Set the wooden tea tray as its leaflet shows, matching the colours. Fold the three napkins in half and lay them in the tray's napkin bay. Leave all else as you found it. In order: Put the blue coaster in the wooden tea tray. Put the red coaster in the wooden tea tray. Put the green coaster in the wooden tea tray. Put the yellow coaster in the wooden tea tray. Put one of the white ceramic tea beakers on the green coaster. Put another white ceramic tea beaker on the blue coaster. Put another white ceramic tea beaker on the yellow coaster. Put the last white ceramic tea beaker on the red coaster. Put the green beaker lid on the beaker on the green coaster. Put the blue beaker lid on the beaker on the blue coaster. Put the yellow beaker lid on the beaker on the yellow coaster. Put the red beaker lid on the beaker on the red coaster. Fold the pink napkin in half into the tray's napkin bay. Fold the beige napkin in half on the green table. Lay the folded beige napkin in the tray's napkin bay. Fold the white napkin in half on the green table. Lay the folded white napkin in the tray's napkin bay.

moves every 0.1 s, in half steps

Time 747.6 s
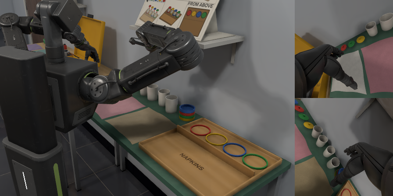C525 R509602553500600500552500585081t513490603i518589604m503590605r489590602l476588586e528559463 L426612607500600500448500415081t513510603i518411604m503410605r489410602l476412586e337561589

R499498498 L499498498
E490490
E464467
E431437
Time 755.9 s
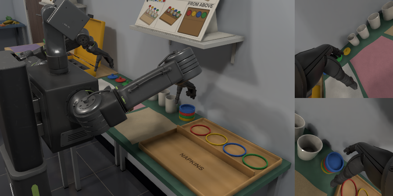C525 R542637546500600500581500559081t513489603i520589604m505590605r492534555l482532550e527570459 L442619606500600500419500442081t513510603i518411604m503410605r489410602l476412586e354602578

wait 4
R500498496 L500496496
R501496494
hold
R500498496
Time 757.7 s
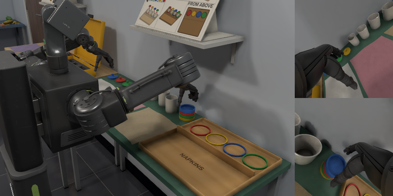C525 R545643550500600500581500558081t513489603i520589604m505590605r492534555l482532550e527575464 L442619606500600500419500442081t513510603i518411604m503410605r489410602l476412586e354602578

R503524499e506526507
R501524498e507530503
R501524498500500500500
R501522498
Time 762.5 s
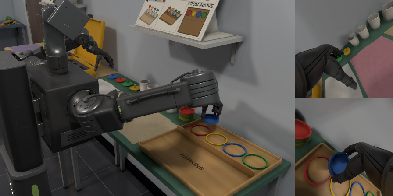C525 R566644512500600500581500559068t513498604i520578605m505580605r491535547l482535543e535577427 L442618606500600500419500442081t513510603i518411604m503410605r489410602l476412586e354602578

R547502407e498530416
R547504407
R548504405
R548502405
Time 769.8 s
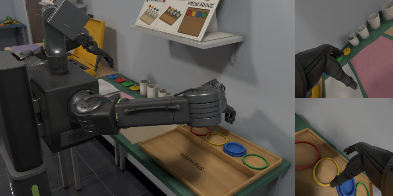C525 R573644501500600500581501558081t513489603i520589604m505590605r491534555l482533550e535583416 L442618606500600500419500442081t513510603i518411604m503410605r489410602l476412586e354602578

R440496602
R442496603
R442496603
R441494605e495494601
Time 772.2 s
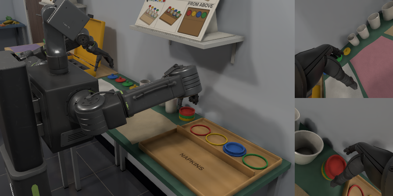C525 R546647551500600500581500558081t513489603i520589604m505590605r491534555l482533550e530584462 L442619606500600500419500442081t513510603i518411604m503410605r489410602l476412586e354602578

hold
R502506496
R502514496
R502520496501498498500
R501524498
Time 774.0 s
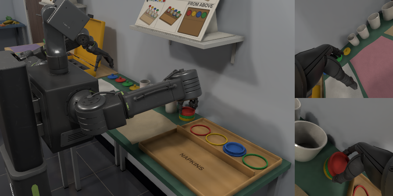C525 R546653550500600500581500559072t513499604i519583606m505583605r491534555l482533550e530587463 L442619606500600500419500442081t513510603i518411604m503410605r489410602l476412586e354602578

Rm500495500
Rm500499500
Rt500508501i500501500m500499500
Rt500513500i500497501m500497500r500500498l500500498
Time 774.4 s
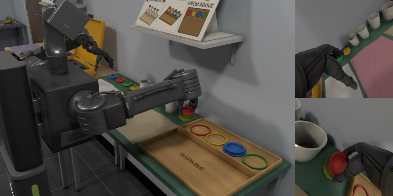C525 R546653550500600500581500559073t513498605i519585606m505582605r491534555l482533550e530587463 L442619606500600500419500442081t513510603i518411604m503410605r489410602l476412586e354602578

Rt500516500i500495501m500494500l501500498
Rt500512500m500491500r500500497
Rl501501498
Rr500500498
Ri500497501r500500498l500500498
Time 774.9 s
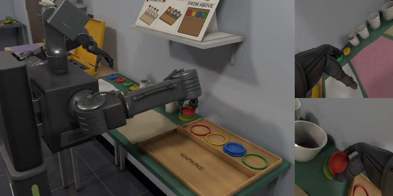C525 R546653550500600500581500559069t513501605i520584606m505583605r491534552l483533547e530587463 L442619606500600500419500442081t513510603i518411604m503410605r489410602l476412586e354602578

hold
Rr500500498l500500498
hold
R502494496r500501498l500501498e497490501
R502486496
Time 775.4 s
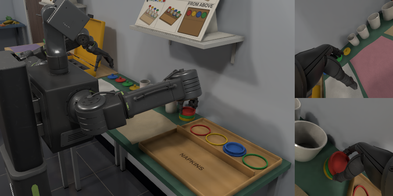C525 R546653550500600500581500559070t513501605i520584606m505583605r492534550l482533545e530587463 L442619606500600500419500442081t513510603i518411604m503410605r489410602l476412586e354602578

R500476496
R500470496r500501498l500501499
R502470490500502500500
R504472480
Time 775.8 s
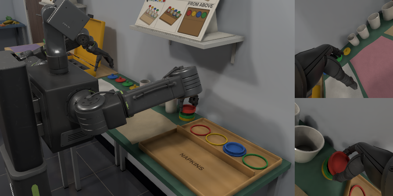C525 R547649550500600500581500559069t513501605i520584606m505583605r492535548l482535543e530584462 L442619606500600500419500442081t513510603i518411604m503410605r489410602l476412586e354602578

R510480463
R516488444
R523494427
R527496414
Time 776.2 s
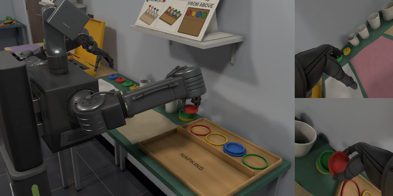C525 R548647544500600500581500558069t513501605i520584606m505583605r492535547l482535543e532583455 L442619606500600500419500442081t513510603i518411604m503410605r489410602l476412586e354602578

R529498408e520490415
R529498404e516490413
R528500405e513492416
R527500414
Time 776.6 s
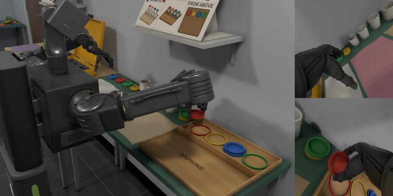C525 R553647530501600501581499558069t513501605i520584606m505583605r492535547l482535543e536581441 L442619606500600500419500442081t513510603i518411604m503410605r489410602l476412586e354602578

R521506426
R515512446
R509518465
R504526480
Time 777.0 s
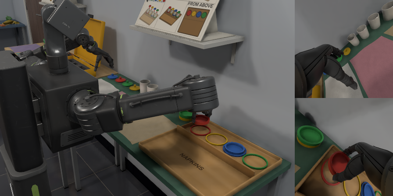C525 R557648519500600500581499558069t513501605i520584606m505583605r492535547l482535543e537582432 L442618606500600500419500442081t513510603i518411604m503410605r489410602l476412586e354602578

R503532488
R501532494
R500526496
hold
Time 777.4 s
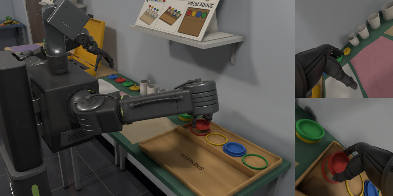C525 R557653518500600500581500558069t513501605i520584606m505583605r492535547l482535543e537585431 L442619606500600500419500442081t513510603i518411604m503410605r489410602l476412586e354602578

hold
hold
hold
R499504497
R499508497t499511500i499497501r500501499
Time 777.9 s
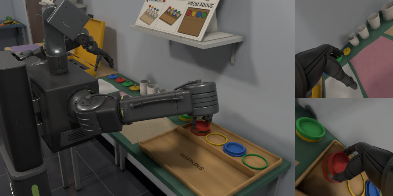C525 R557654517500600500581500558069t513501605i520584606m505583605r492535547l482535543e537585431 L442618606500600500419500442081t513510603i518411604m503410605r489410602l476412586e354602578

R499512497
R497514497
R497516497
R497514497
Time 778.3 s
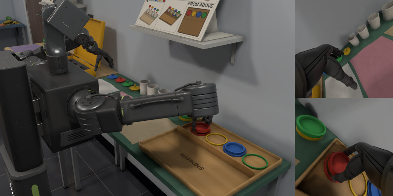C525 R557656517500600500581500558070t512501604i519584606m505583605r492536547l482535543e537587432 L442618606500600500419500442081t513510603i518411604m503410605r489410602l476412586e354602578

R497510497
hold
hold
hold
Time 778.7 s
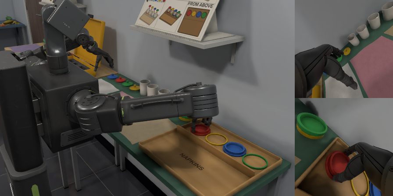C525 R556658517500600500581500558070t512501605i519584606m505583605r492536547l482535543e537587432 L442618606500600500419500442081t513510603i518411604m503410605r489410602l476412586e354602578

Rt500509501i500498501m500493501
Rt500503500i500499500m500498500
Rt500499500i500501500m500501500
Rt500499500m500502500
Rt500499500i500503499m500503500
Rt500499500m500503500
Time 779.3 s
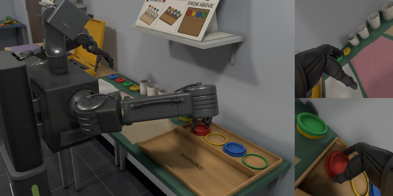C525 R556658517500600500581500558073t512499604i519584606m505584605r492536547l482535543e537587432 L442618606500600500419500442081t513510603i518411604m503410605r489410602l476412586e354602578

Rt500494500m500506500r500499501l500500501
Rt501491499i500503499l500499503
Ri501504499m500503500r500498505
Ri501505499r500499504l501498504
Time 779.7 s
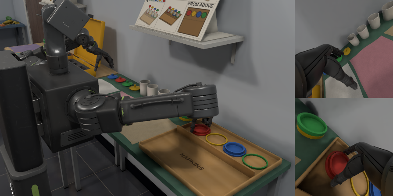C525 R556658517500600500581500558081t513490603i520586605m505590605r492535550l481534546e537587432 L442618606500600500419500442081t513510603i518411604m503410605r489410602l476412586e354602578

Rr500500505l500500503
Rr500500504
Rr500499504l500500501
Rl500500501
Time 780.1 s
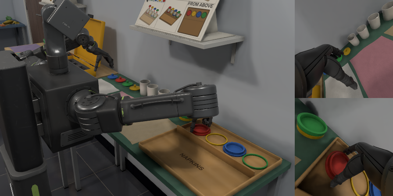C525 R556658517500600500581500558081t513489603i520587605m505590605r492534555l482534548e537587432 L442618606500600500419500442081t513510603i518411604m503410605r489410602l476412586e354602578

Rl501499502
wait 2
R499490497
R499478497e497484501
R499462497500498500500e496474494
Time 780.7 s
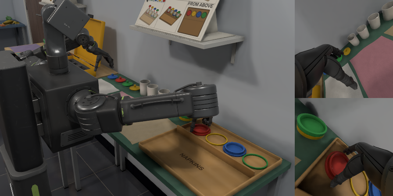C525 R556657517500600500581500558081t513489603i520587605m505590605r492533556l482533550e537587432 L442619606500600500419500442081t513510603i518411604m503410605r489410602l476412586e354602578

R497450501
R494448513
R490456528499500502500
R483470554
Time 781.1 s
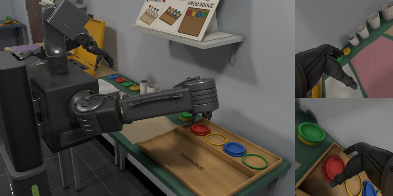C525 R556649519500600500581500559081t513489603i520587605m505590605r492533556l482533550e537582432 L442618606500600500419500442081t513510603i518411604m503410605r489410602l476412586e354602578

R475484576
R469492596e486496597
R465496605
R464498607
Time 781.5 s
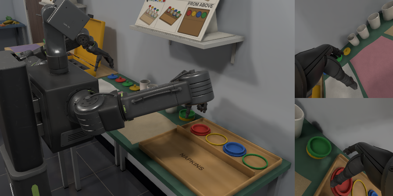C525 R552647533499600499581501559081t513489603i520587605m505590605r492533556l482533550e535582446 L442619606500600500419500442081t513510603i518411604m503410605r489410602l476412586e354602578

R465500600503500499500
R469504585
R477510567
R485516539
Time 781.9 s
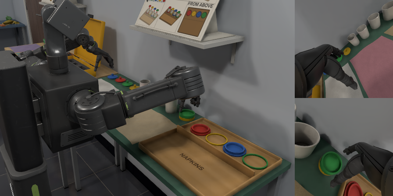C525 R547648546499600499581501559081t513489603i520587605m505590605r492533556l482533550e531584460 L442619606500600500419500442081t513510603i518411604m503410605r489410602l476412586e354602578

R492522518
R498516505
hold
hold
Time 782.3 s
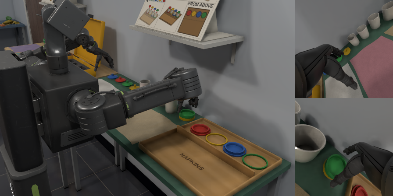C525 R546651550500600500581500559081t513489603i520587605m505590605r492533556l482533550e530586463 L442618606500600500419500442081t513510603i518411604m503410605r489410602l476412586e354602578

R499500497
hold
hold
R499506497e498500505
R501512498e498504505
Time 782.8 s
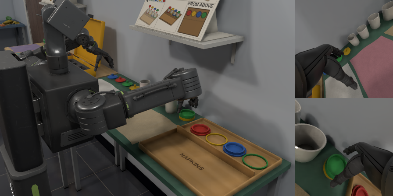C525 R546652550500600500581500559081t513489603i520587605m505590605r492533556l482533550e530586463 L442618606500600500419500442081t513510603i518411604m503410605r489410602l476412586e354602578

R501518498e497504507
R501520498e499512508
R500520496e499512506
R500520496
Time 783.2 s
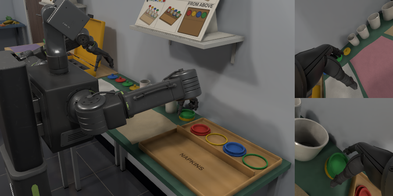C525 R546655550500600500581500559081t513489603i520587605m505590605r492533556l482533550e530587464 L442619606500600500419500442081t513510603i518411604m503410605r489410602l476412586e354602578

hold
hold
hold
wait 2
Rt500505501i500495500m500495500
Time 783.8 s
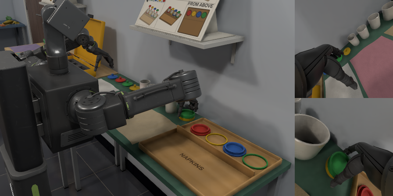C525 R546656550500600500581500559081t513489603i520587605m505590605r492533556l482533550e530588464 L442618606500600500419500442081t513510603i518411604m503410605r489410602l476412586e354602578

Ri500495500
Ri500497500
Rt500507501i500501499m500495500
Rt500506500i500507498m500495500
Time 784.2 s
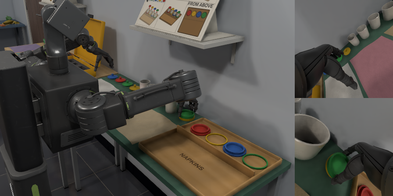C525 R546656550500600500581500559075t513494604i520580607m505584605r492533556l482533550e530588464 L442619606500600500419500442081t513510603i518411604m503410605r489410602l476412586e354602578

Rt500501500m500495500
Rm500495500
Rt500503501i500503499m500499500
Rt500511501i500499500m500499500r500501499l500500499
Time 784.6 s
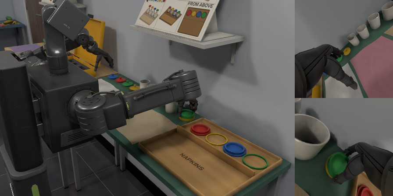C525 R546656550500600500581500559074t513495604i520585606m505580605r492533556l482533550e530588464 L442619606500600500419500442081t513510603i518411604m503410605r489410602l476412586e354602578

Rt500516501i500497501m500497500r500500497l500500498
Rt500514501i500497501m500494500l501500498
Rm500492500l501500498
Rt500511501i500496501m500491500r500500498l501500498
Rr500500498l500500498
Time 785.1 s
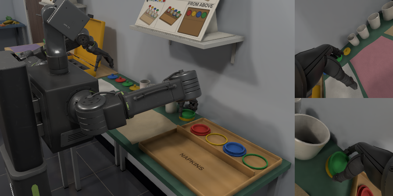C525 R546656550500600500581500559070t513500605i520583606m505582605r492533553l483533547e530588464 L442619606500600500419500442081t513510603i518411604m503410605r489410602l476412586e354602578

Rr500500498l500500498
hold
Ri500497501m500492500r500500498l500500498
R499494497
R499484497
R499472497r500501498l500501499
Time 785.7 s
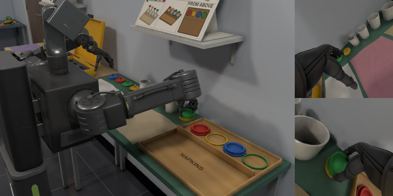C525 R546655550500600500581500559070t513500605i520583606m505581605r492533549l482533544e530588463 L442619606500600500419500442081t513510603i518411604m503410605r489410602l476412586e354602578

R501464498500502500500
R502462495
R506466487
R512474473r499501499l500501499
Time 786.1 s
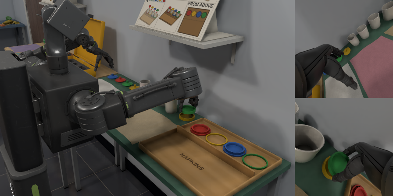C525 R547650550500600500581500558070t513500605i520583606m505581605r492534548l482534544e530586462 L442619606500600500419500442081t513510603i518411604m503410605r489410602l476412586e354602578

R524482456
R534488436e520488445
R543494421e522488429
R548496410e522488420
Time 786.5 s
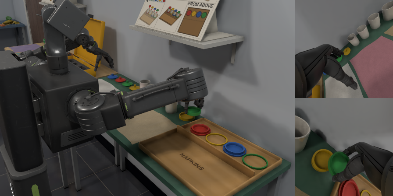C525 R551648542500600500581500558070t513500605i520583606m505581605r491535547l482535543e533583454 L442618606500600500419500442081t513510603i518411604m503410605r489410602l476412586e354602578

R553498405
R553498403
R553500403
R553500403
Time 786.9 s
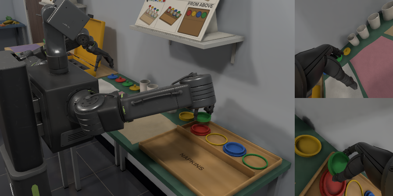C525 R561648525500600500581500558069t513500605i520583606m505581605r491535547l482535543e536583440 L442619606500600500419500442081t513510603i518411604m503410605r489410602l476412586e354602578

R553500403e505502415
R553498403e500500415
R553498403e497502418
R554498401e493502421
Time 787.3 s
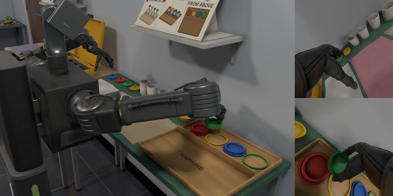C525 R568648512500600500581500558069t513500605i520583606m505581605r491535547l482535543e537583426 L442618606500600500419500442081t513510603i518411604m503410605r489410602l476412586e354602578

R554500401
R553498403
R553500403
R553498403 L499498497
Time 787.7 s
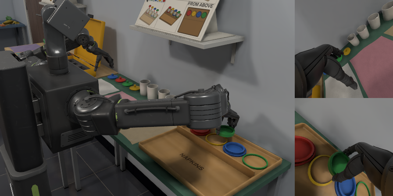C525 R578648495500600500581500558069t513500605i520583606m505581605r491535547l482535543e535585413 L442618606500600500419500442081t513510603i518411604m503410605r489410602l476412586e354602578

R553500403
R553498403e482508442
R553498403
R553498403
